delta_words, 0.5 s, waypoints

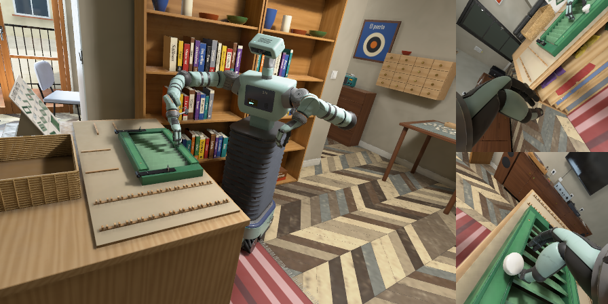R -184 520 1218, -1 100 0, 34 0 -94, 49, tips 9 10 104, 20 72 106, 5 72 105. L 288 409 1069, 0 100 0, 82 0 58, 12, tips 12 -27 104, 20 -51 105, 6 -52 105. Base. Camera 600, 5 40 91, 99 -13 0

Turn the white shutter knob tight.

R right 10 up 1 away 22 tipaway 0 open 4t504497500i500500500m500500500 L right 0 tipaway 0 close 1t500500500i500500500m500500500 B500500500
